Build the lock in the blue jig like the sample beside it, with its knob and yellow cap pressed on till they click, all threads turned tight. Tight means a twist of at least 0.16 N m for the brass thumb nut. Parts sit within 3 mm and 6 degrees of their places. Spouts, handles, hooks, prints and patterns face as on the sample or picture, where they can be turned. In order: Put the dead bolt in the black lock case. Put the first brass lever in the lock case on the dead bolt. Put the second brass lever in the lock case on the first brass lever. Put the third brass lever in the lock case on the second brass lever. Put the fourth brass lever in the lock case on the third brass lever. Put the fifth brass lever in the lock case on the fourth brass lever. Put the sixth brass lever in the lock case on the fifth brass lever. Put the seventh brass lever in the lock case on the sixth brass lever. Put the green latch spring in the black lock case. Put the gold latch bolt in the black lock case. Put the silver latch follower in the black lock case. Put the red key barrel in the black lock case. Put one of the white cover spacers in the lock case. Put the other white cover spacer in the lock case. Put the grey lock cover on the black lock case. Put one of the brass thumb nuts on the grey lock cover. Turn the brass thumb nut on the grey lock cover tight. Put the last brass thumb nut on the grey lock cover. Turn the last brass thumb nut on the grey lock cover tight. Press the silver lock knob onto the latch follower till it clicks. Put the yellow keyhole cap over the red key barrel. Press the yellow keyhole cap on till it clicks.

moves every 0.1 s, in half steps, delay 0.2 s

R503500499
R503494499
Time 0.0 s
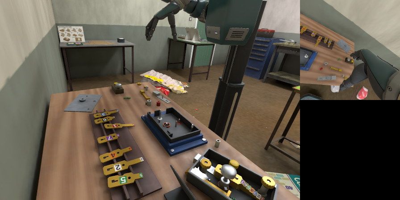C527 R511518433500600500402500481096t515488623i521606624m504606625r487607622l472604602e502461514

R503482499e500484500
R503470499e500470500
R503468499e498468499
R504482500e500480500
Re500494500
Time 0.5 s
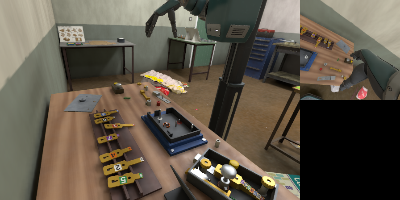C527 R511514433500600500402500481096t515488623i521606624m504606625r487607622l472604602e502458514

hold
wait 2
R503500497
R508502497498502495500
R515508495494504489500e497506507
R523512496488506480500e496508516
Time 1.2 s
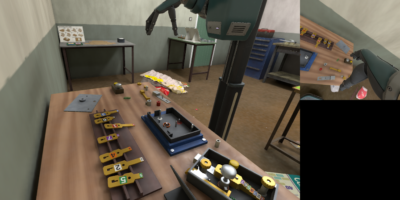C527 R511512433500600500402500481096t515488623i521606624m504606625r487607622l472604602e502456514

R532516495485508473500e494510521
R541516494482510463500e493516525
R550516492477516453500e493520529
R558510488474520445500e493524536
R566502485472526438500e491528539
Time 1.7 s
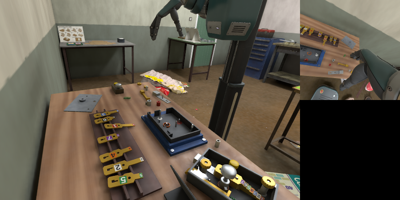C527 R518516432518598489402517486096t515488623i521606624m504606625r487607622l472604602e501458517

R570490484471532431500e492530544
R574478481470538422500e492534548
R568460479469544413500e496532556
R560442478470550405500e499536559
R545424479472556399500e500542560
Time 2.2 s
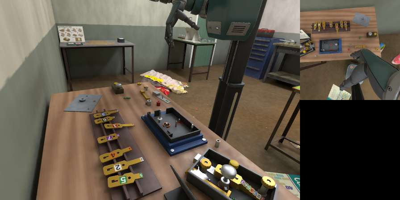C527 R535514427560568458424565497096t515488623i521606624m504606625r487607622l472604602e499464527

R525412480475560392500e503542563
R499402480478562384500e506542567
R469398486480566379500e511546566
R439398496482568373500e515550566
R409410508485568368500
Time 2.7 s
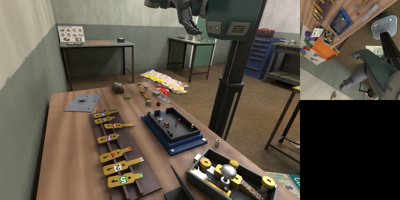C527 R544492421557495418503600496096t515488623i521606624m504606625r487607622l472604602e500473541

R384428522485566366500
R364452536486566364500
R354480551484566363500
R350510567483566365500
R355540581483568367500e538536564
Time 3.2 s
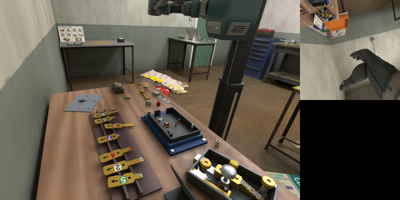C527 R516470424472464411581541458096t515488623i521606624m504606625r487607622l472604602e505483558

R366564596482568373500
R386588606483568378500
R407602614482568386500
R433614618483568393500
R458618621485568400500
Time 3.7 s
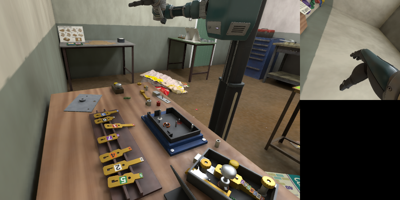C527 R479484447418524449536453420096t515488623i521606624m504606625r487607622l472604602e514490573

R482614619488568410500
R503608615491566417500
R519600606494562427500
R529588597497558435500
R537576587500552444500
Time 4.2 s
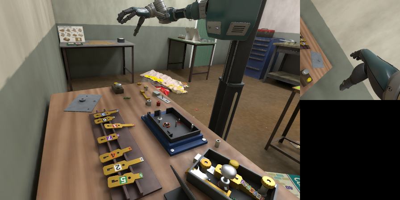C527 R470514479446582483445450433096t515488623i521606624m504606625r487607622l472604602e524495585

R541562578502546451500
R542550568503540458500
R539538554504532467500
R534530541505526476500
R526520527505518482500
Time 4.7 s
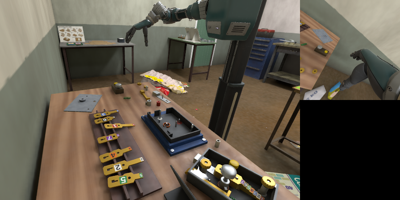C527 R479534501486599497406486468096t515488623i521606624m504606625r487607622l472604602e532495591

R518510515502512488500
R509502505
hold
hold
hold
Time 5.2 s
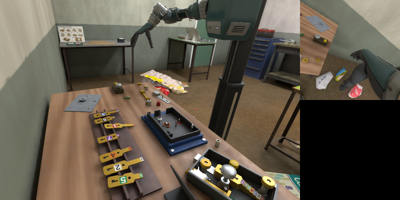C527 R485539508500600500402500482096t515488623i521606624m504606625r487607622l472604602e535494593

hold
hold
R504498495
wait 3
B499502500
B495509500
B488520500
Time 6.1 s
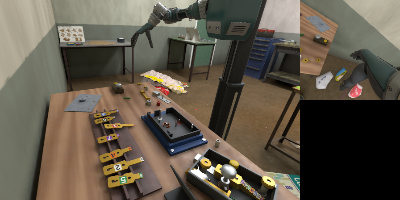C527 R485538508500600500402500482096t515488623i521606624m504606625r487607622l472604602e534494592

B480532500
B473543500
B468551500
B465556500
B465557500
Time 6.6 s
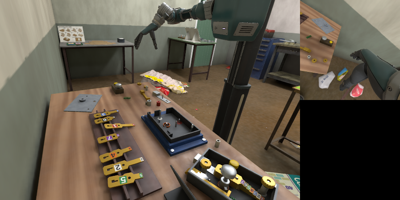C527 R494538498500600500402500482096t515488623i521606624m504606625r487607622l472604602e542494582

B466556500
B468552500
B472546501
B477537501
B484526500
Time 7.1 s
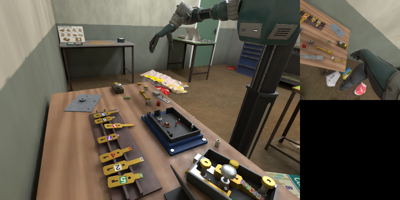C527 R516538474500600500402500482096t515488623i521606624m504606625r487607622l472604602e565494558

B492513500
hold
hold
hold
hold
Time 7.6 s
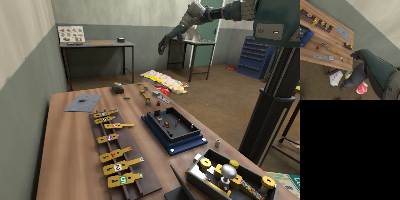C527 R526538463500600500402500482096t515488623i521606624m504606625r487607622l472604602e575494548

hold
hold
hold
hold
hold
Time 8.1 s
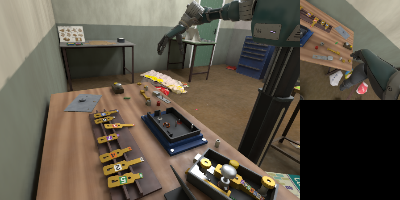C527 R525538463500600500402500482096t515488623i521606624m504606625r487607622l472604602e574494548

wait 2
Rr500498500
Ri501500500m501500500r500475500l501490505
Ri502500500m502500500r501445484l504460505
Rr502440459l507437484
Ri502500500r503459446l506447458
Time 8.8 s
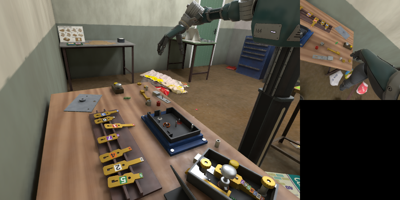C527 R525538464500600500402500482096t515488623i521606624m504606625r487601622l472603603e574494548

Rr501485460l503474456
Rr501498482l501496471
hold
R503494499t500503501i500494501m500497500r500501498l500500495
R503480497t500509501i500488501m500491500l500500498
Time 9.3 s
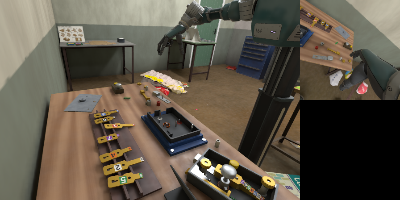C527 R525538464500600500402500482096t515488623i524605624m506606625r490540568l478539564e574494548

R501468496500502500500t500511501i500486501m500488500r500500499
R499472491500506500500t500511500i500488500m500488500
R494490487500516500500t500511500i500489500m500488500
R489518479500528500500t500513500i500489500m500488500
R482544469500540500500t500514500i500489500m501488500
